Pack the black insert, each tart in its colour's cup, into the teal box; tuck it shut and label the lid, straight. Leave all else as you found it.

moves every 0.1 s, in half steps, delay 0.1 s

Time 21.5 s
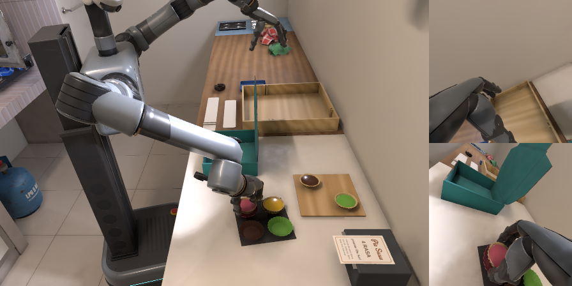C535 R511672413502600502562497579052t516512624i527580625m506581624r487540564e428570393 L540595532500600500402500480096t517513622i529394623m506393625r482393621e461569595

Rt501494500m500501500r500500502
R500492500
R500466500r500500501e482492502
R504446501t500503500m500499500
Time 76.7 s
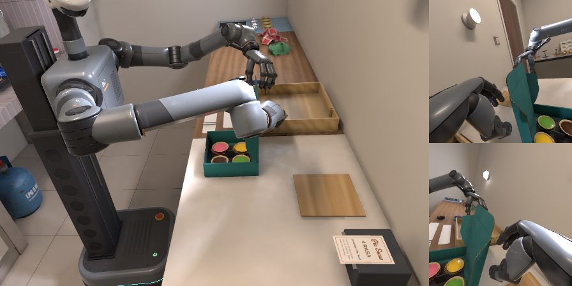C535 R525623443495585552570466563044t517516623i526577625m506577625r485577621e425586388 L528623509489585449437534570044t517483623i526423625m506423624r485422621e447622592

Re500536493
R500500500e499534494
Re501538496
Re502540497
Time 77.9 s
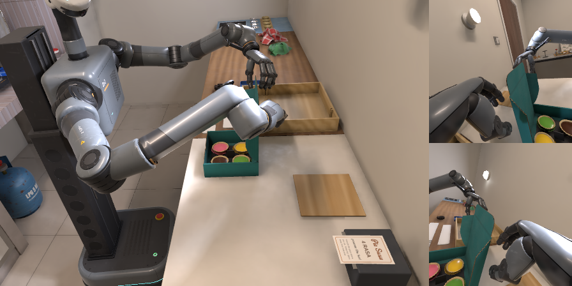C535 R525623443495585552570466563044t517516623i526577625m506577625r485577621e427615389 L528623509489585449437534570044t517483623i526423625m506423624r485422621e447622593

hold
hold
hold
R500500507500498500500t500498500i500502500m500502500r500502500 L497502493t500502500i500498500m500498500r500499500
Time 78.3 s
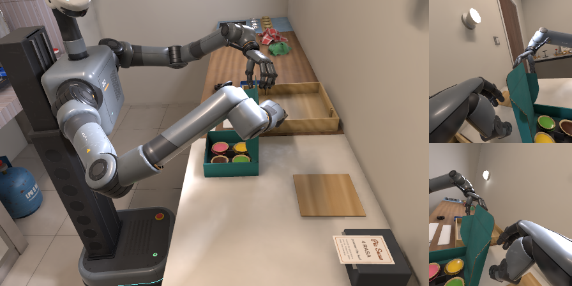C535 R525623443495585552570466563044t517516623i526577625m506577625r485577621e429621391 L528623509489585449437534570044t517483623i526423625m506423624r485422621e447622593

R499504516t500495500i501506500m500505500r500505500 L496502488500498500500t500506500i501494500m500495500r500495500
R501506520500498500500t500495500m500505500 L497504486m500495500
R498506521500498500500 L495504487500498500500
R492504523500498500500i500501500 L489506481i500499500
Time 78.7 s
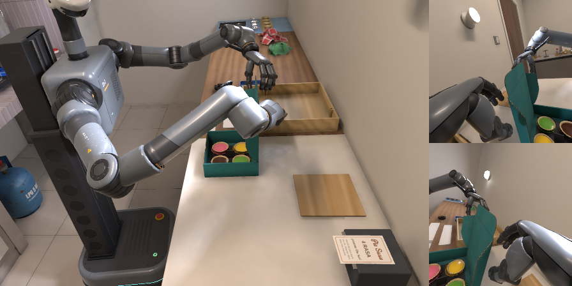C535 R525624445494585552569466563052t517513623i527581625m506581625r484581621e429621392 L528623507490585449436534569052t517487623i527419625m506419624r484419621e447622592

R484506528 L482506476
R482506531 L477506473
R482506531 L479506471499500497500
R479508527501500498500 L477506477
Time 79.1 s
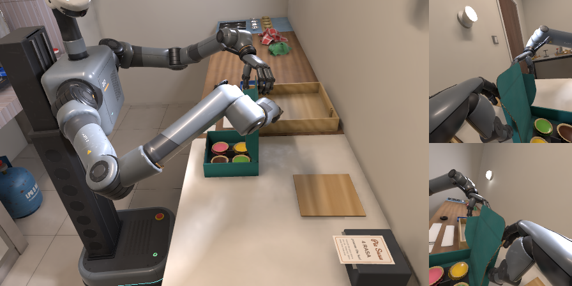C535 R522625451494585552569466564054t516511623i527582625m506582625r484582621e428623391 L525625502490585449436534569055t517489623i527418625m506418624r484418621e447624592

R475510519501500496500 L472510484499500497500
R471510514501500496500 L469512489499500494500
R469510513501500496500 L468512490499500494500
R468514515501500496500t501500501 L468514490499500494500t500499500
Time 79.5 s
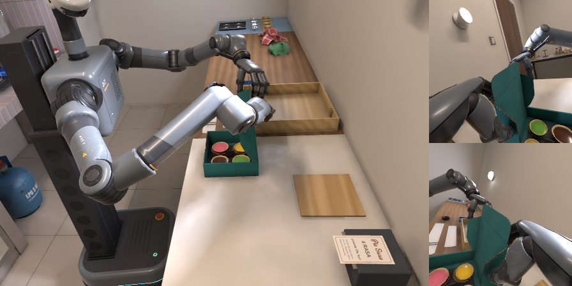C535 R517627456496585552568464564055t516511623i527582625m506582625r484582621e423624389 L519627498493586449437536569056t517490623i527418625m506418624r484418621e444627594

R468518515501500496500 L469518489
R469520513499500494500 L469520489501500496500t500499501
R468522512499500494500 L468522490499500494500e483512518
R463526509500500493500t501502500 L463528494499500494500e477518520
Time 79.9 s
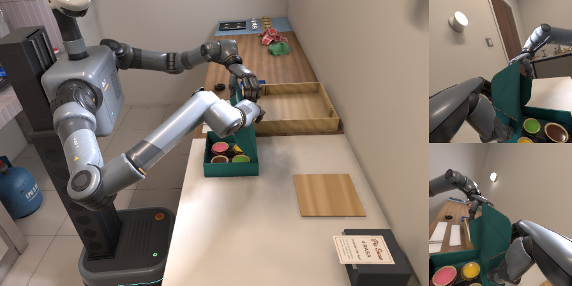C535 R511630458500586552567462564056t516510624i527582625m506582625r484582621e417626386 L512630496496586449438538569056t516490623i527418625m506418624r484418621e441630597

R459532506500500493500t501503500i500498500m500499500r500496500 L460534499500500493500t501498500e471524521
R459536504500498493500t501509499i500494500m500497499r501494500 L461536500498500492500
R463540501501498491500t501513498i499492499m500496499 L464540500498500492500i500502500m500501500r500504500
R467544502501500491500t501509499i500494499 L467542499500500490500t501500500i500500499m500499500r500499500
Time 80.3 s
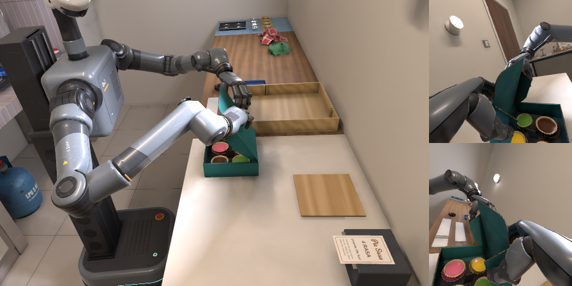C535 R503637460504586551564458564053t517511624i527582625m506581625r485579621e407629384 L504637495501586448440542569055t516489624i527418625m506418624r484418621e435635601

R470546501500500493500i500494500m500496500r500495500 L471544500500500490500i500499500r500499500
R473550501498500492500t500501500m500496500r500495500e462514499 L476548500500502493500i500499500m500499500
R480552501498500492500t499499500e466514501 L480550501500502493500t500499499
R486554500498500492500t499499500i500497500m500499500 L484552502500500490500
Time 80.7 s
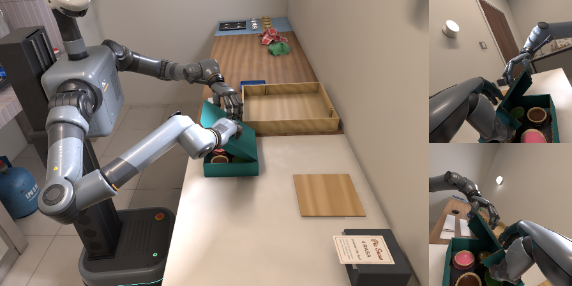C535 R496647460510585552561454564043t517517623i526578624m506576624r485573621e398633383 L498647495506585448444546569057t517490624i527417625m506417624r484418621e428641604

R489546498500498490500t499499500i500498500 L491544503500500490500t500498499
R500512483i500499500m500501501 L499510516
R510472468 L509472530t500497500
R518456469493494500500t501500500 L510458543
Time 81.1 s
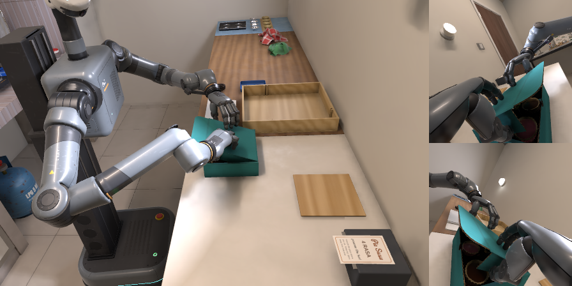C535 R494654458515584552558450564045t516514623i526577625m506576624r485572621e392637385 L496654497511585448447549569056t517490623i527418625m506417624r484417621e423645606

R526462476486488500500t501502500i500498500m500499500r500498500 L501460549t500499501
R534470485481480499500t501499500i500503500m500503500r499508500 L487462554501502503500
R542474492477474499500t500496500i501506500m500507500r499511500 L475460555502506508500t500501500
R542478495475472498500 L462448542506512516500t500501500
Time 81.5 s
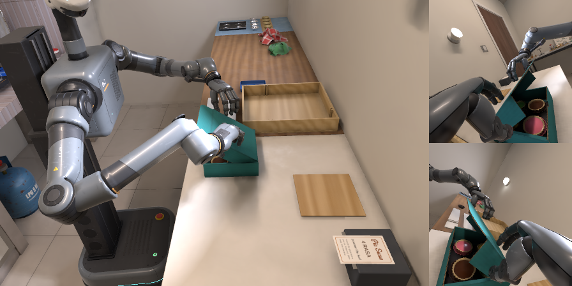C535 R499646453511589545552456573044t517515623i526576625m506576625r485572621e401633384 L496645507511585448447549569054t517488624i527418625m506417624r484417621e420637614

R542480495475474498500m500504500 L449432529509518523500
R545480494475474498500 L444424522511522527500
R547480495473472497500i500501500 L442422519513524528500
R547486505472472498500 L444426515513524528500
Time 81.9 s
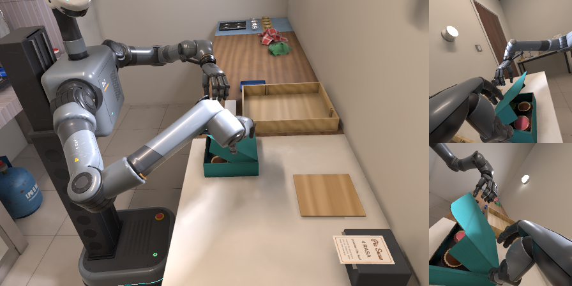C535 R509642451505595530534471589054t516511623i527582625m506582625r484582621e419627388 L485632514493588453449537577055t517489624i527418625m506417624r484417621e420627619

R549496516475476498500 L446432509510522528500
R548510532485484497500 L455450481509520526500
R546524546494494498500 L464470447509520523500
R551538556 L471488418509518523500
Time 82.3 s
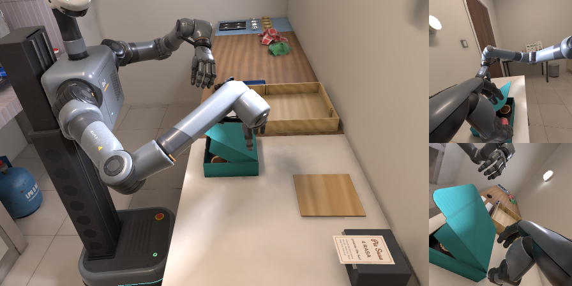C535 R519641454502599514518486597055t516511623i527582625m506583625r484582621e436623397 L473619515469587462456522587055t517489624i527418625m506417624r484417621e426619618

R554548563 L477496402508516520500
R543554561 L479500399507516519500
R529560553 L477500405507514519500
R515566542 L482500430504510512500
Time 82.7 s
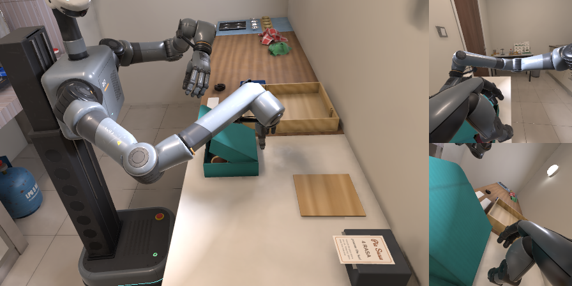C535 R530651467502599513517487598055t516511623i527582625m506583625r484582621e446626409 L467617496451583473466510593055t517489624i527418625m506417624r484417621e442617603

R504570529 L490500457503506507500
R498554521e496518507 L495500482
R499530512 L498500496
R498514506
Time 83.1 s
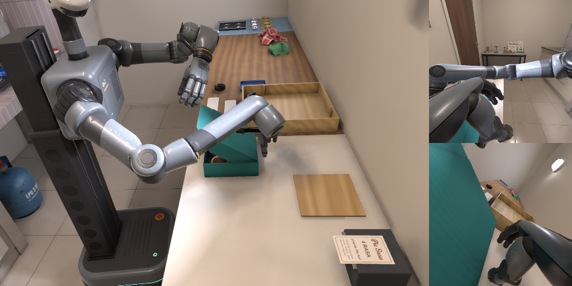C535 R532665474502599513517486598055t516511623i527582625m506583625r484582621e447631413 L464617485444580479471505595055t517489624i527418625m506417624r484417621e448616593

hold
R498500499
hold
hold
